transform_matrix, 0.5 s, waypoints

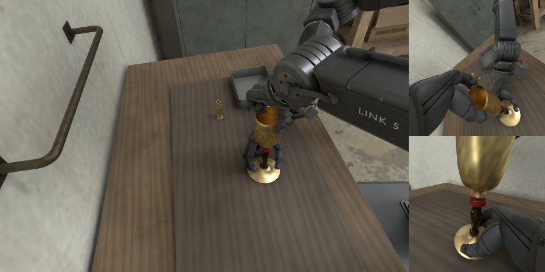R 550 48 769, -3 59 -81, 98 18 9, 49, tips 20 9 105, 20 67 105, 8 73 104, -8 35 51, -18 34 46. L 549 49 932, 1 1 -100, -36 93 1, 48, tips 13 -8 105, 20 -68 105, 5 -69 105, -9 -34 52, -18 -33 47. Camera 625 434 1316, 11 -66 -74, -99 -5 -10
right matrix: -0.200 0.979 -0.030 0.550 0.787 0.179 0.590 0.048 0.584 0.094 -0.807 0.769; gripper: 0.049; thumb: 0.020 0.009 0.105; index: 0.020 0.067 0.105; middle: 0.008 0.073 0.104; ring: -0.008 0.035 0.051; little: -0.018 0.034 0.046
left matrix: -0.932 -0.363 0.006 0.549 -0.363 0.932 0.011 0.049 -0.009 0.009 -1.000 0.932; gripper: 0.048; thumb: 0.013 -0.008 0.105; index: 0.020 -0.068 0.105; middle: 0.005 -0.069 0.105; ring: -0.009 -0.034 0.052; little: -0.018 -0.033 0.047

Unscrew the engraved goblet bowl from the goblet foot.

right matrix: -0.192 0.981 -0.041 0.550 0.793 0.180 0.583 0.048 0.579 0.080 -0.812 0.759; gripper: 0.034; thumb: 0.014 0.017 0.104; index: 0.020 0.066 0.105; middle: 0.005 0.065 0.104; ring: -0.008 0.034 0.051; little: -0.018 0.033 0.045
left matrix: -0.093 -0.996 -0.001 0.550 -0.996 0.093 0.001 0.049 -0.001 0.001 -1.000 0.932; gripper: 0.033; thumb: 0.015 -0.015 0.105; index: 0.019 -0.065 0.105; middle: 0.005 -0.065 0.105; ring: -0.009 -0.035 0.049; little: -0.018 -0.034 0.044
